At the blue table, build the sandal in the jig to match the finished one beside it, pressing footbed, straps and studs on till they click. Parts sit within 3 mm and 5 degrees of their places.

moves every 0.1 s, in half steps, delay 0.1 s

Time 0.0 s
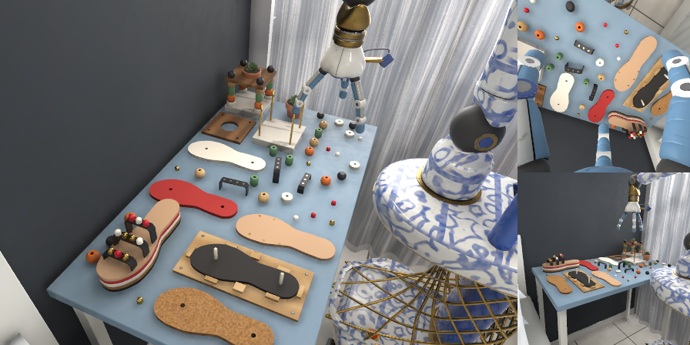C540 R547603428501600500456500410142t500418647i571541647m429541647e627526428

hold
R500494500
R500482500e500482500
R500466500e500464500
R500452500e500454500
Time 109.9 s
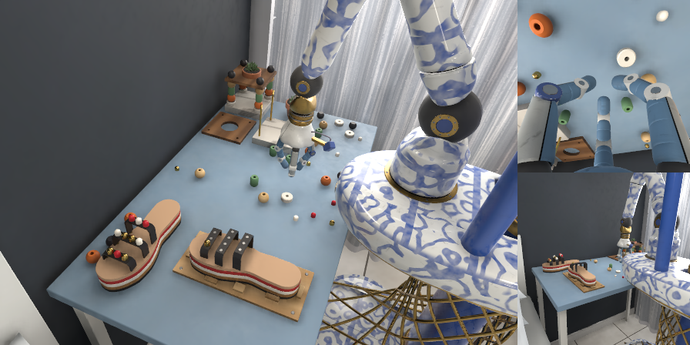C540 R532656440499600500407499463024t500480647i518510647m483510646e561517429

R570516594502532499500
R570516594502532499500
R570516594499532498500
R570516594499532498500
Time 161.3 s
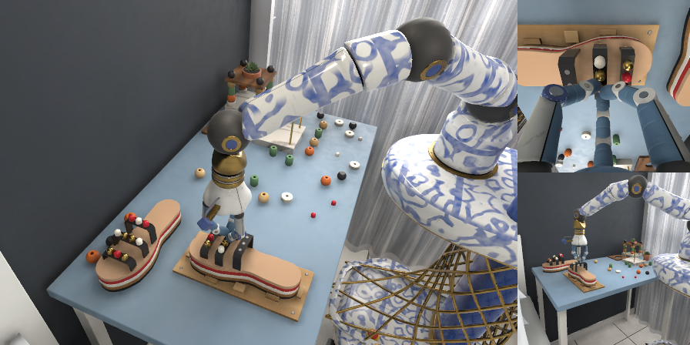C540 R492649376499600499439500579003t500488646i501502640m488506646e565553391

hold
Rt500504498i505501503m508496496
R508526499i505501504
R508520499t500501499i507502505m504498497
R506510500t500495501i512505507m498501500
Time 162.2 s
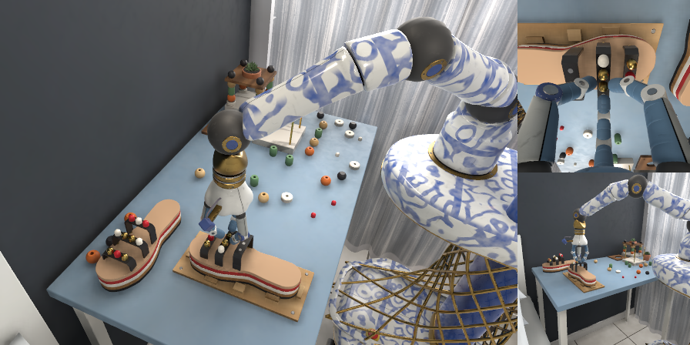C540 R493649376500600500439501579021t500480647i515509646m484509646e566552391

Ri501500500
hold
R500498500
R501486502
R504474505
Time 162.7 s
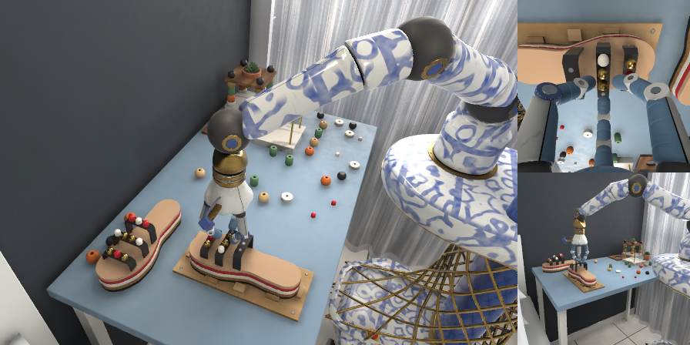C540 R493649376501600500439501579025t500480647i518510647m483510647e566552391

R515470520i499500500e519470500
R530476538e525456506
R546492560
R559508579
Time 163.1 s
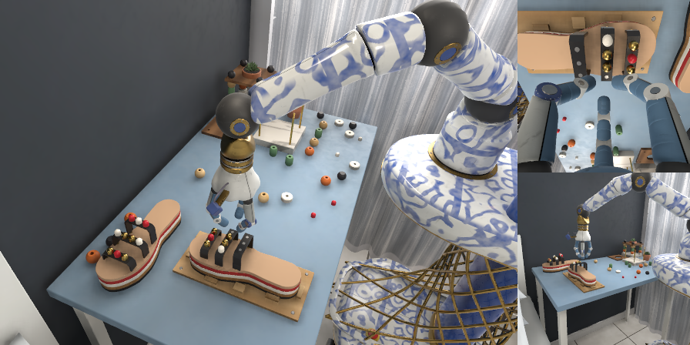C540 R497643382500600499439501579024t500480647i517510647m483510647e569546392

R563516586
R566518588502498499500
R566518588
R568518587
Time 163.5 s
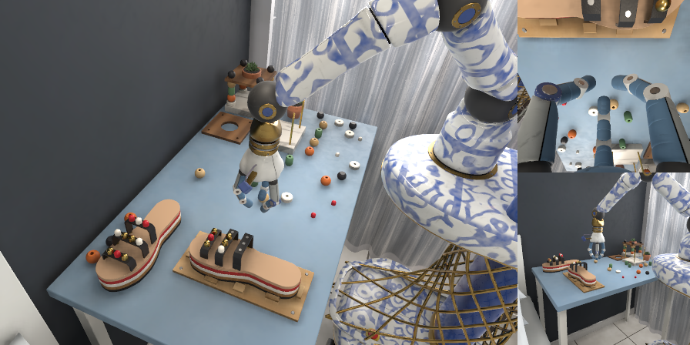C540 R511647399500600500438500579024t500480647i517510647m483510647e575535398

R568518587
R566520588
R566520588
R566518588
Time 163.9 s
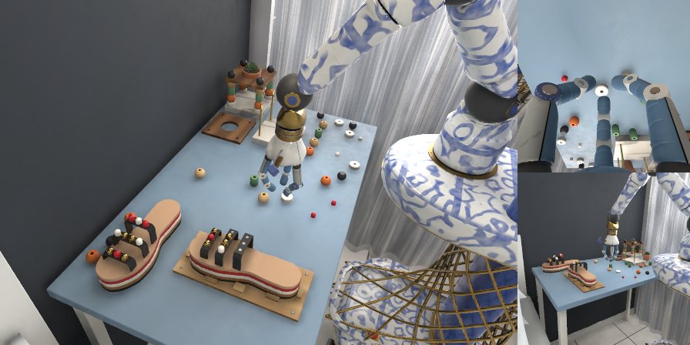C540 R524650417500600500438500579024t500480647i517510647m483510647e578527407

R566518588
R565518586502498499500
R565518586
R566518588
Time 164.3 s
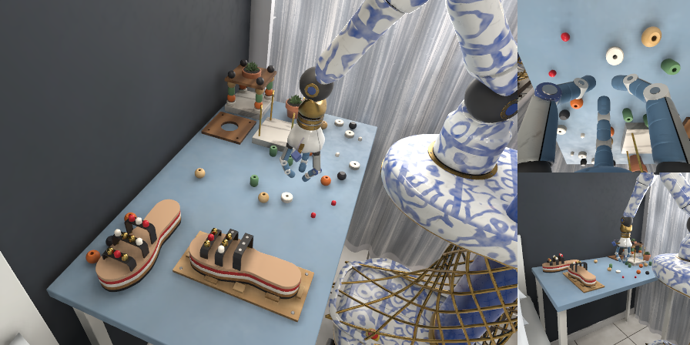C540 R538654435500600500437500578024t500480647i517510647m483510647e580523418

R566518589
R566520589
R566518588
R566518588
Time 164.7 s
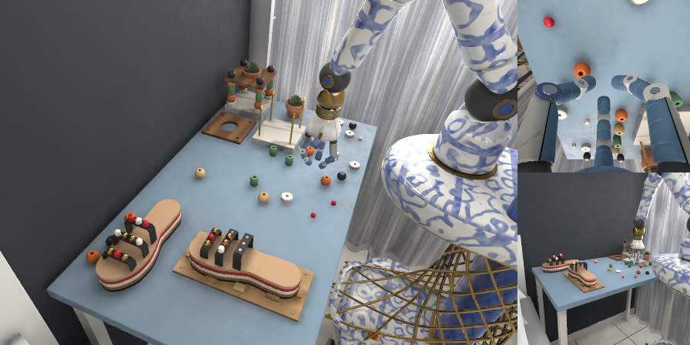C540 R552658453500600500437500578024t500480647i517510647m483510647e581522432

R568518587
R568518587500498500500
R562518583
R557516574
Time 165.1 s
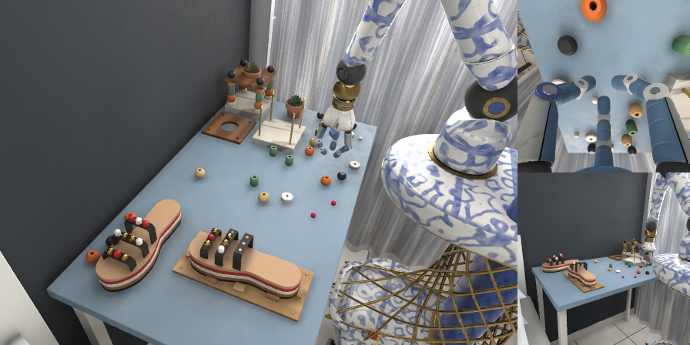C540 R564661469500600500437500578024t500480647i517510647m483510647e585522448

R542512555
R527506535
R512504517
R504502505502500499500
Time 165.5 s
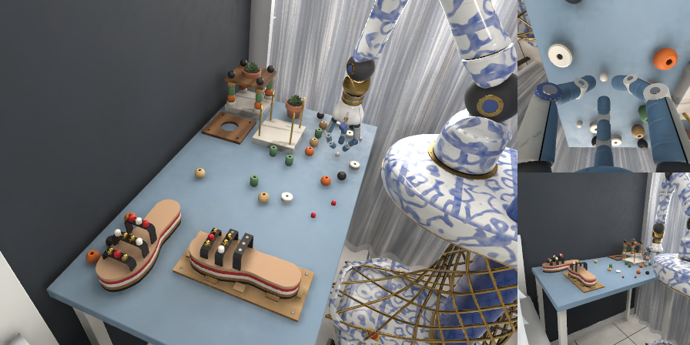C540 R574664481499600499437500577024t500480647i517510647m483510647e589524460

R501500502
hold
R500500500
R499508498
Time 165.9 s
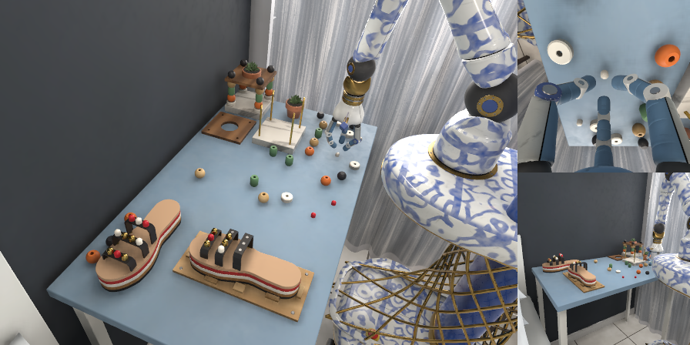C540 R574664482500600500437500577024t500480647i517510647m483510647e589524460

R499518496
R497530499
R497538499
R499536498
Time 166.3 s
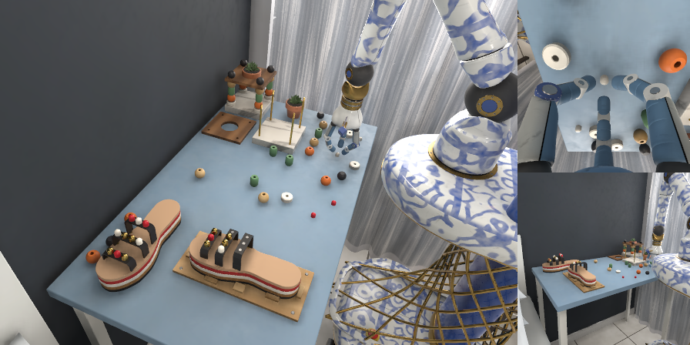C540 R574669481500600500437500577024t500480647i517510647m483510647e587527462

R500526500
R500512500
Rt500503500i497498500m502498500
Rt500505500i495497500m504497500
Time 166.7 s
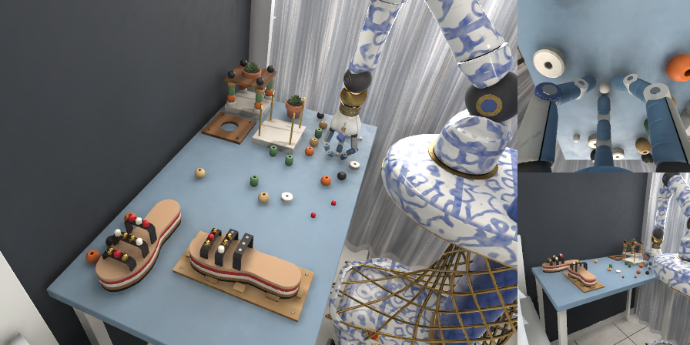C540 R573672481500600500437500577024t500480646i517510647m483510647e585530466

hold
Rt500505500i495497500m504498500
Rt500505500i495497500m504498500
Rm504498500
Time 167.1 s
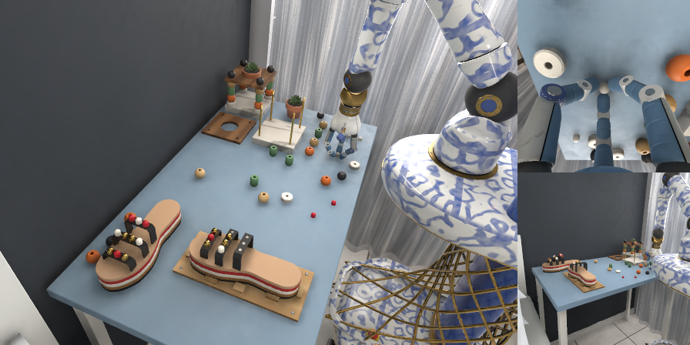C540 R573672481500600500437500577013t500485647i512507647m487507647e585530466

Rt500505500i495497500m504498500
Rt500502499i497499498m503499498
Rt500503498i495497497m505497497
hold
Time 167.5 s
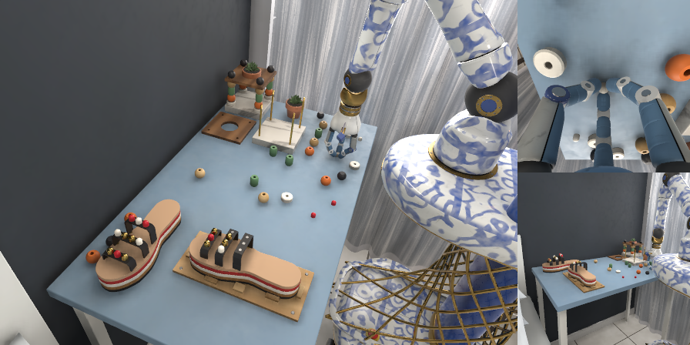C540 R573672481500600500437500577009t500488647i511506647m488507647e585530466

hold
hold
R500490500
R497476497
R481460475i495498498
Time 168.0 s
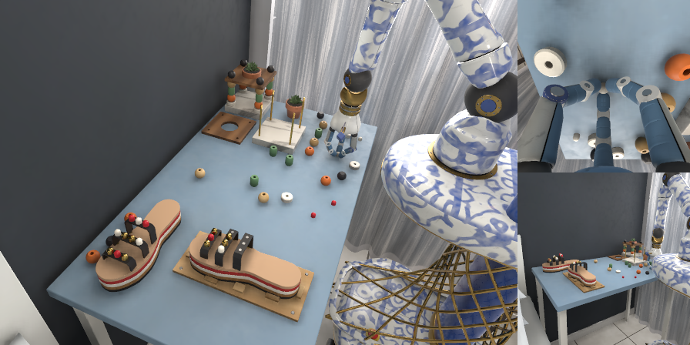C540 R573671481500600500437500577009t500487646i510505646m488506646e585530465

R464456451
R444464428
R435474414499502498500
R431480407e471494402
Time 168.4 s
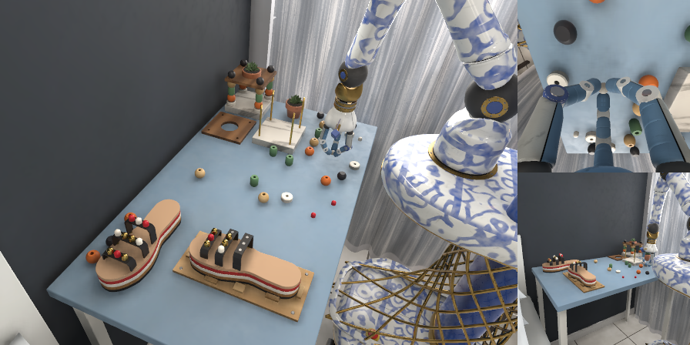C540 R567664472499600500437499577009t500487646i510506647m488506646e584524452

R429480408e476498405
R429482408
R429482408
R431480407
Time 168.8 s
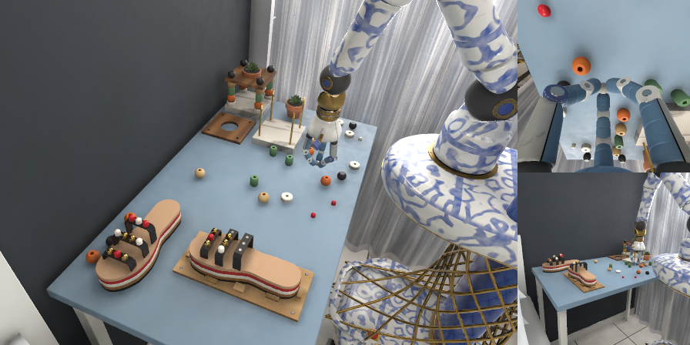C540 R552660454501600500437500578009t500487646i510506647m488506646e579523433

R431480407
R431480407498502501500
R431480407
R431480409
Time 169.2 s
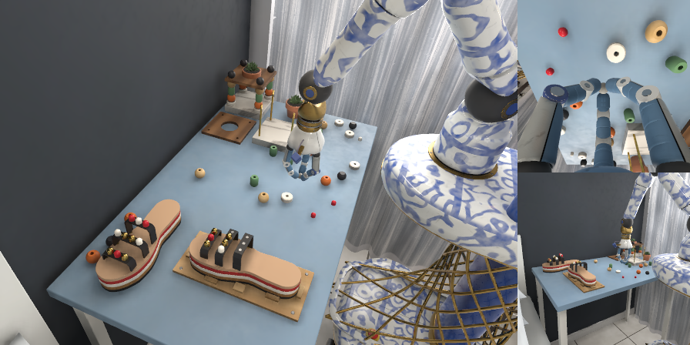C540 R537656435501600500438500578009t500487646i510506647m488506646e578525417

R431482409
R431482409
R431480409
R429480410501502502500
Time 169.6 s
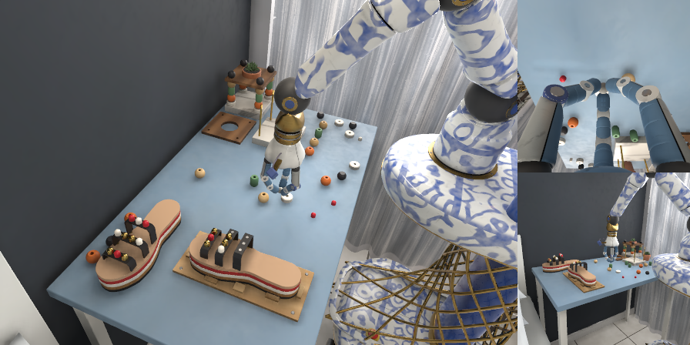C540 R521652414501600500438500579009t500487646i510506647m488506646e577529406

R429480410
R431482409
R432480411498500501500e480548460
R436482416
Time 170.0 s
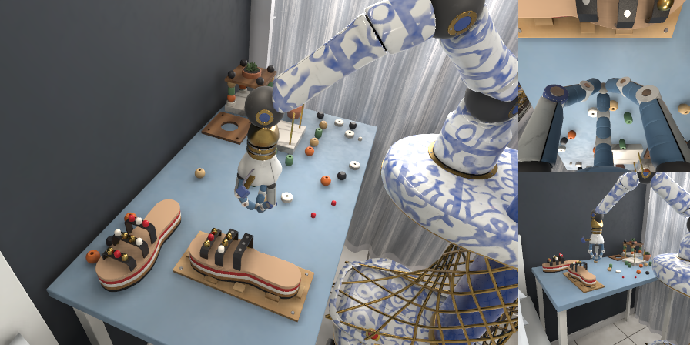C540 R506648395501600501439500579009t500487646i510506647m488506646e573537397

R443486424
R459498448
R477508470
R492508488
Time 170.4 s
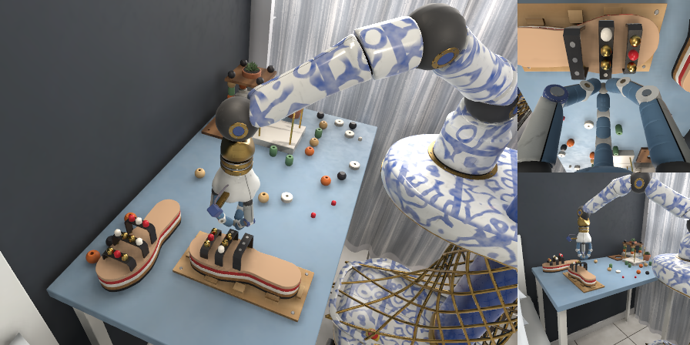C540 R496646381501600501439500579009t500487646i510506647m488506646e569547391

hold
hold
hold
hold
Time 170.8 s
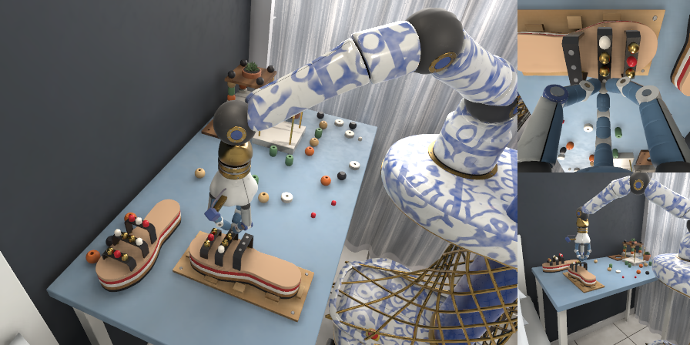C540 R495647380500600500439500579009t500487646i510506647m488506646e568549390

R498506501
R496512499
R497516499
R500514500
R501508502
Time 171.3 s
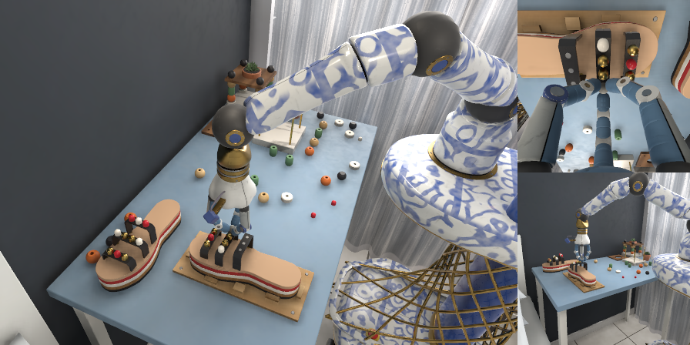C540 R495649380500600500439500579009t500487646i510506647m488506646e567550390

hold
hold
hold
R500498500t500513493i484490489m516491490
R500494500t500526483i468482472m532482474
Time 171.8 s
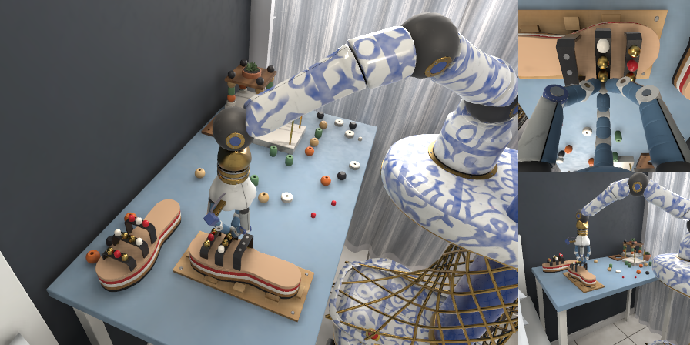C540 R495650381500600500439500579009t500487646i510506647m488506646e567550390

Rt500537470i458476451m542476453
R500498500t500537469i459477450m542476451
R500510500t500529476i463480458m538479458
R500518500t500529475i462478454m539478454
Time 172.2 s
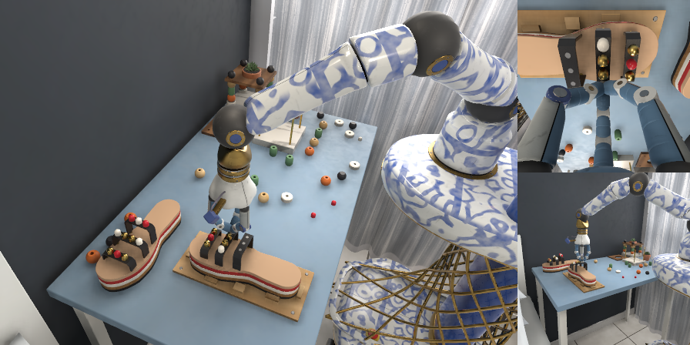C540 R495649380500600500439500579000t500494643i506503644m491504645e567550390

R500524500t500530474i462478453m540477453
R500530500i461478452m540477452
hold
R500532500
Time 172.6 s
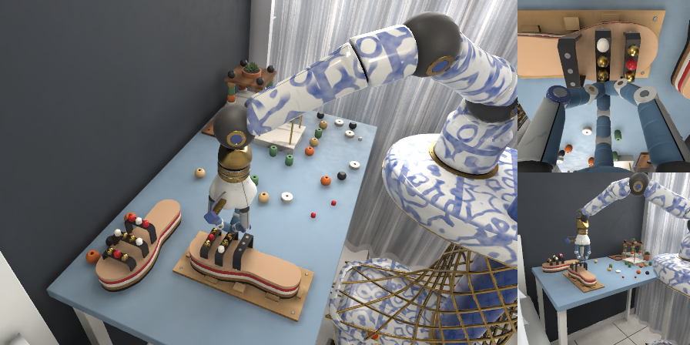C540 R495649381500600500439500579000t500495642i506504644m491505645e567550390

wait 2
R500524500t500527478i464479458m538478458
R500516500t500512491i478487481m524487480
R500508500t500493502i501501499m501500498
R500500500t500486504i511506502m491505502
